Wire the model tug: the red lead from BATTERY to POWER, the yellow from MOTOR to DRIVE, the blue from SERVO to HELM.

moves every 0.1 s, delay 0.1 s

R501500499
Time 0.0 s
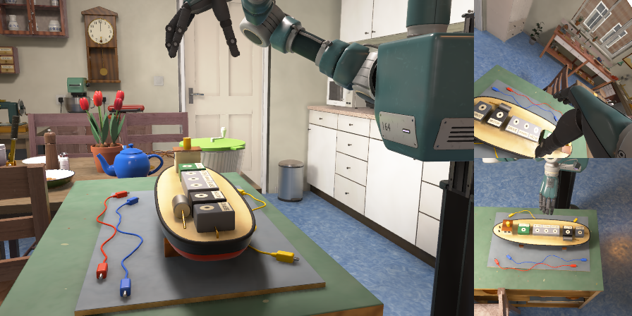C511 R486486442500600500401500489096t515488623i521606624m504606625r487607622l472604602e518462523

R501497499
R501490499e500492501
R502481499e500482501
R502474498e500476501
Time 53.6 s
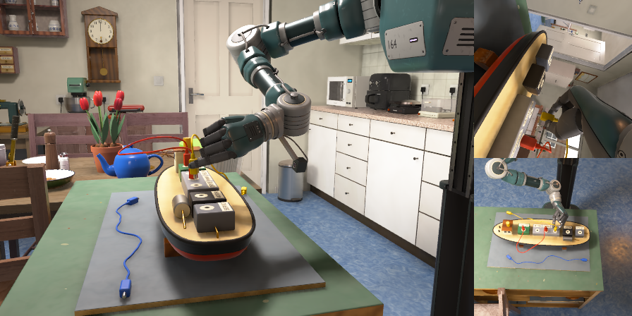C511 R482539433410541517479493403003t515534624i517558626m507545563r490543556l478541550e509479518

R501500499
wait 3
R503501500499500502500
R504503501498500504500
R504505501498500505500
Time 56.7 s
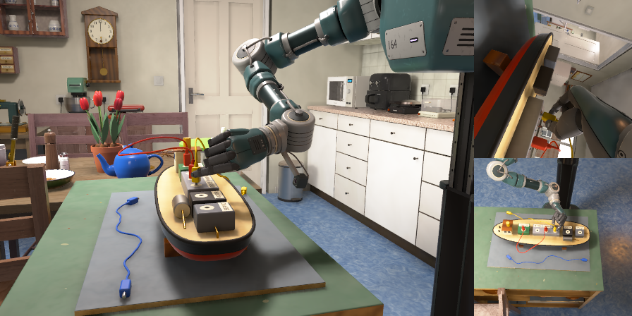C511 R483543435408536515479489403002t514535624i516558626m507545562r490543556l478541550e513488520

hold
Rt506521492i504478491
Rt505514496i502486495
hold
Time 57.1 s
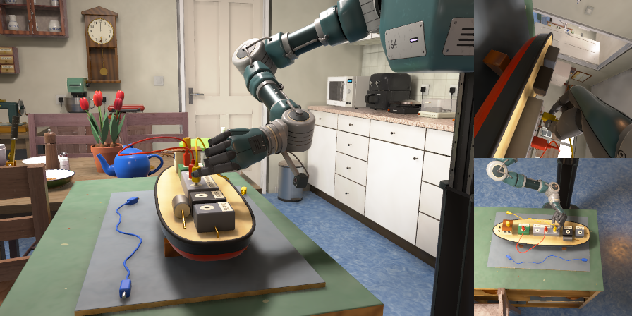C511 R483543435408536515479489403002t514534624i516558626m507545562r490543556l478541550e513488520

Rt506517494i503483493
Rt506515495i503486495
R501500498501500500500t506517494i503484494
R501501497504500499500t505521493i502479492m500500501
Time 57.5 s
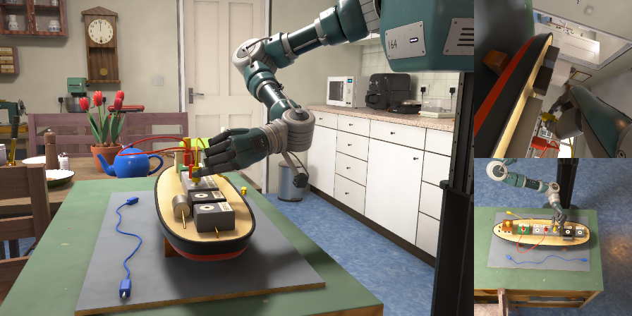C511 R483543435408535515479489403003t515534624i517558626m507545562r490543556l478541550e513488520

R501503497504499499500t506524490i503476489
R501504498t507528488i505473487
R501506500501500500500t508531486i506470485
R501508501t509534484i507468483
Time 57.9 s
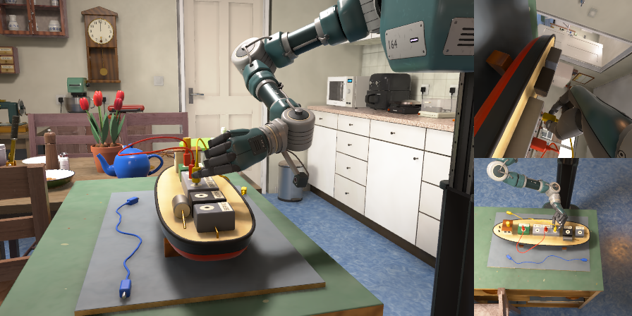C511 R483544434408535516480493402002t513534624i516558626m507545563r490543556l478541550e513487519

R500510501t510535483i507466482
R500512502
R500510502
hold
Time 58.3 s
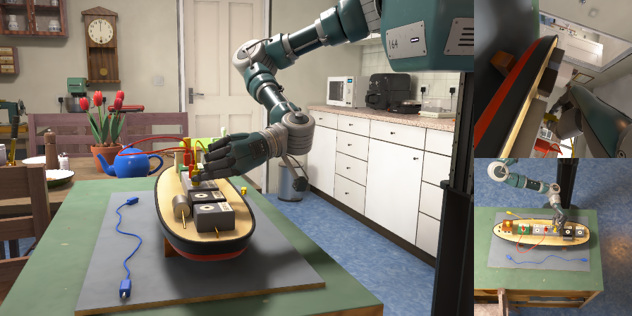C511 R483545434408535516480492402001t512535624i516558626m507545563r490543556l478541550e513489519

R501505501
R501499500e498495500
R501496499
R501496499
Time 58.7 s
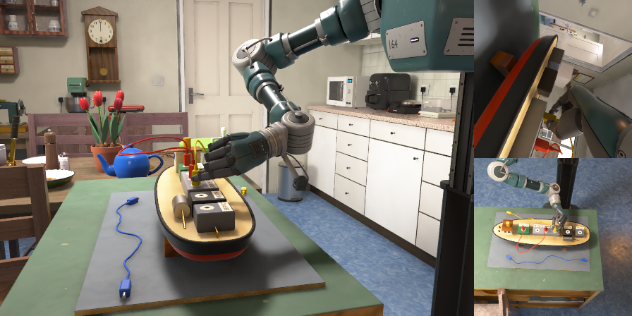C511 R483545434408536516480493402001t513535624i516558626m507545563r490543556l478541550e513488519

Rt510531486i506469485
R501497499t509527489i505473488m500500499
Rt510530486i506470485
Rt509533484i506467483
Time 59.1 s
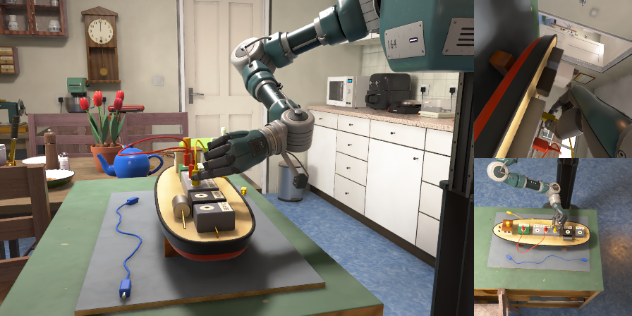C511 R483545434408536517480493402002t515534624i516558626m507545562r490543556l478541550e513487519

R501498499t509535482i507466481
Rt508535483m500500501
hold
hold
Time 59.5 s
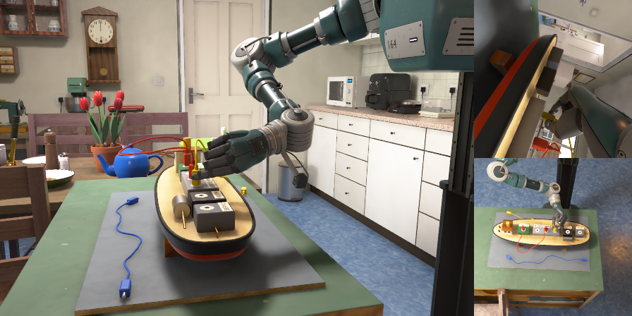C511 R483544434408536517480493402002t516534624i516557626m507545562r490543556l478541550e513487519

R501501499
R501503499t506526490i505476489
Rt502508498i501493498
R501503499t501499500i500501500
Rt501499500i500501500
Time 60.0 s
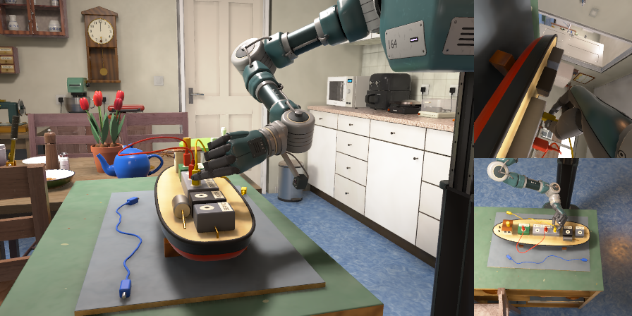C511 R483545434408535517480493402003t515534625i516558626m507545563r490543556l478541550e513488519

R501502499t501499500i500501500
Rt501498500i500502500
Rt500495499i499506499m500500502r500499502l500499501
Rt500493499i499508499m500498504r500498504l500499503
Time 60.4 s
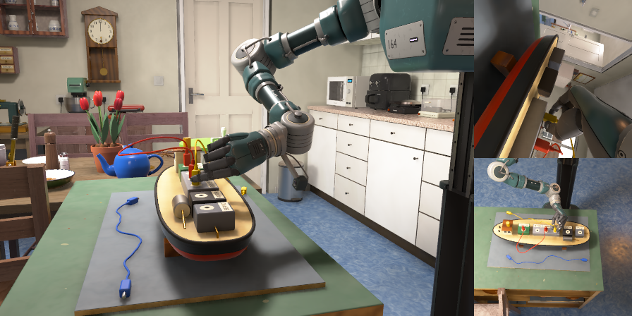C511 R483545434408536517480493402006t515531625i516560626m507545563r490543556l478541550e513488519

Rt500496500i500505500m500497505r500499503l501498506
Rt500499500i500502500m499499506r500499506
Rl501500502
R501499499m500500503r500500504l501500502
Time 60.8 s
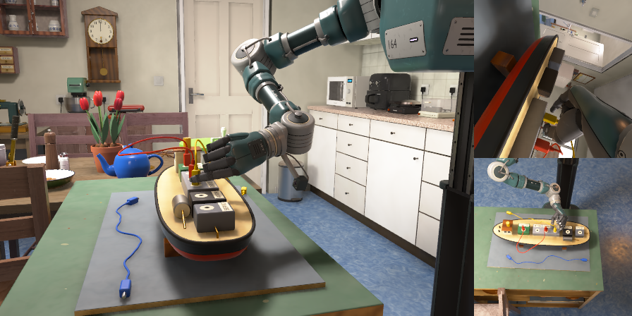C511 R483545434408536517480493402014t515526624i515567626m507542568r490541560l478539556e513488519

Rm500500502r500500502
R501498499m500500502r500500502
R502497500m500500502l500500502
R506495501500501500500m500501502r500500502
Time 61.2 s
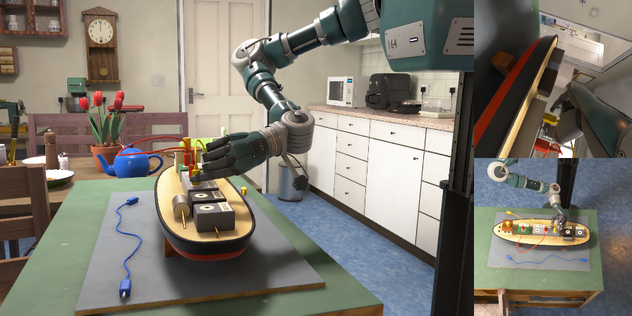C511 R483545434408536517480493402013t515526624i515567625m506543572r490541565l479539558e513488519

R512492504499503499500
R519492510498506498500
R523493517497511497500e506508505
R522496525497515496500m500500501e508510507
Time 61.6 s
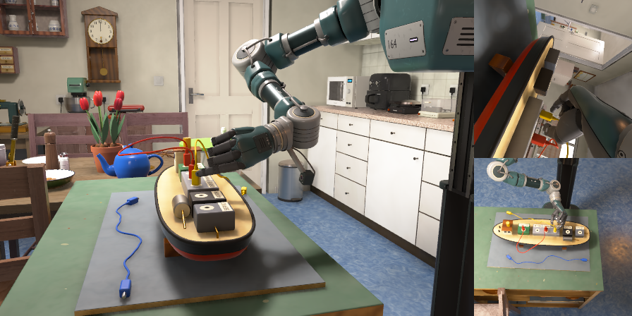C511 R487543436409537520476492403014t515526624i515567625m507543574r490541566l478539559e514489521

R520499531496517496500e511511511
R516502535496518496500e514511515
R513504536495519495500e515510515
R511506536496519495500e516509516
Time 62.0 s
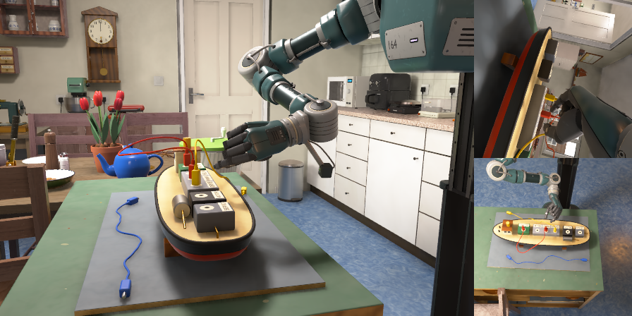C511 R495542449418544536455489412014t515526624i515567625m507543574r490541566l478539559e518493525

R510507536496519495500e516506517
R508508536496518496500e516504518
R507509537495518496500e516501519
R507510537495519495500e516500520
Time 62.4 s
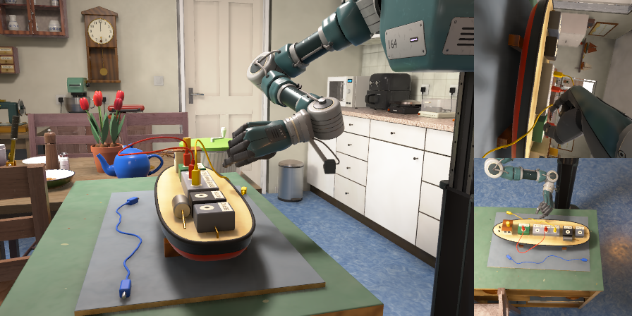C511 R499545465433552553433487427014t515526624i515567625m507543574r490541566l478539559e524496531

R506509537496519495500e517498520
R505510537496518495500e517496520
R505511537496518495500e517494520
R505513537495518495500e517494519
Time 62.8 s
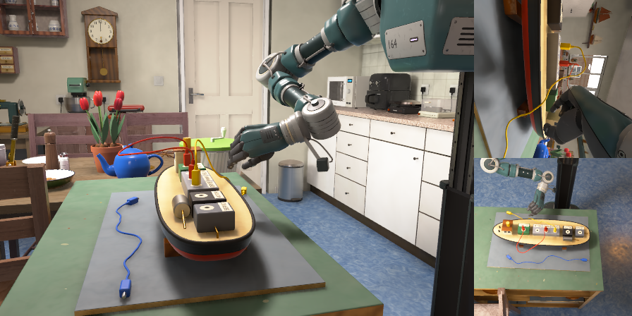C511 R502550481452560564416488448014t515526624i515567625m507543574r490541566l478539559e531495539

R504513537495518495500e517492518
R503514537496518495500
R503515537496518495500
R502517535496518496500
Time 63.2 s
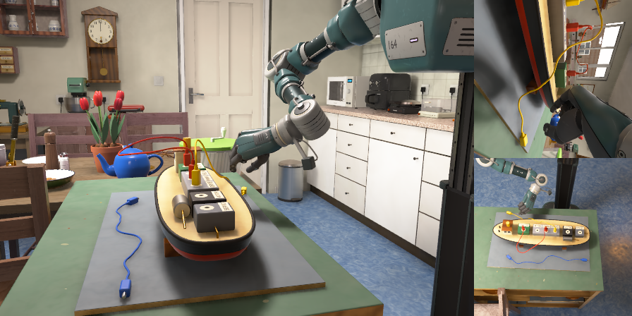C511 R504556497474567569405492471014t515526624i515567625m507543574r490541566l478539559e538492547

R502518533496517496500
R501518527496516496500
R502518520496513496500
R501514512498509498500
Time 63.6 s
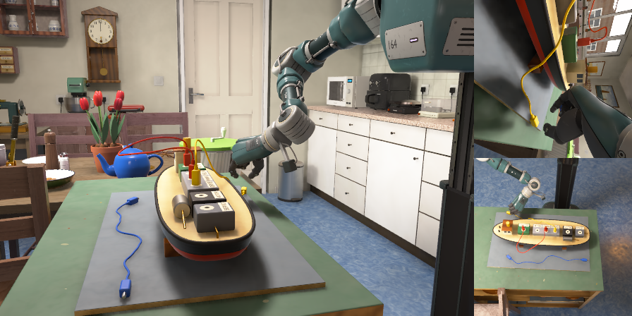C511 R505563510495573569400497496014t515526624i515567625m507543574r490541566l478539559e543491551

R501509506499505499500
hold
hold
R501500499500500500500
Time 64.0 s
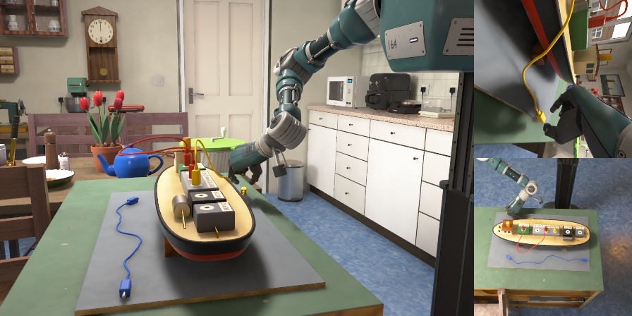C511 R506568514503574567400500505014t515526624i515567625m507543574r490541566l478539559e544491552

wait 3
R501503499500501500500
R501506499
R501510499500501499500e496502497
R501511498
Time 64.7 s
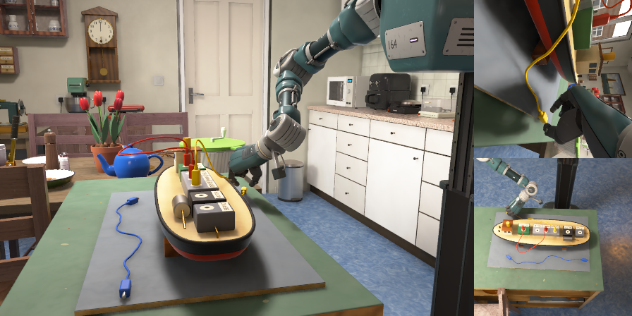C511 R506570514504574567400500506014t515526624i515567625m507543574r490541566l478539559e544492551

R501510498
R501508499
hold
R501501499
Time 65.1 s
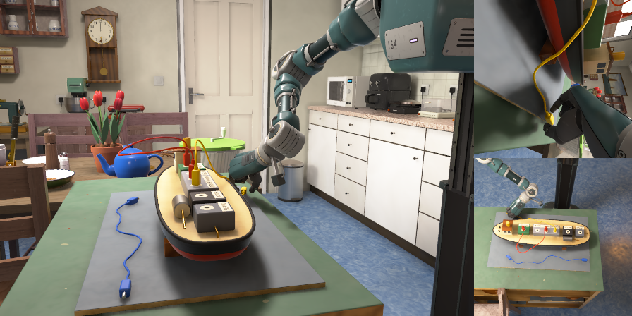C511 R506574514504574567400501506014t515526624i515567625m507543574r490541566l478539559e542493549

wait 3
R501500500t499504500i500495500
R501501500
Rt500504500i500495500
Rt500503500i500494500
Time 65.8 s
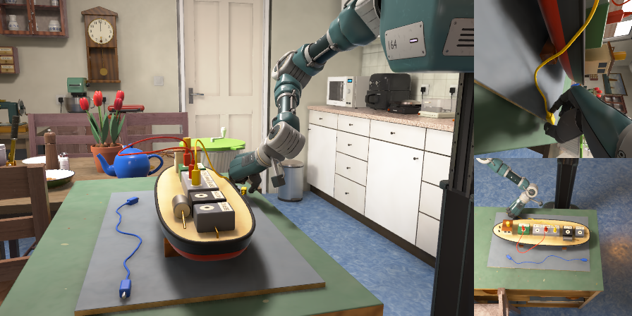C511 R506574514504574567400500506009t515529624i515564626m507543574r490541566l478539559e542494549

Rt500503501i501494500
Rt500503500i501492499
Rt500504500i501491499
R502500499t500502500i501495499
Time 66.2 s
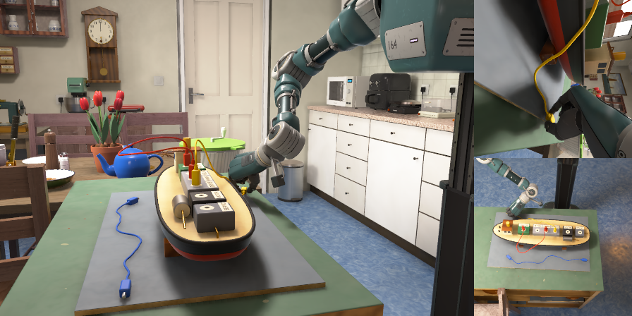C511 R505574514504574567400500506005t515532625i515561626m507543574r490541566l478539559e542494549

R502495497498501501500t501512496i502486495m500500498r500500498l501500499
R501488495495502502500t502523492i504477490m500500497r500500497l501500497
R498477490491503504500t503526490i505476489m500500497
R496469483488505506500t502518494i501484493m500500497r500500497l501500497
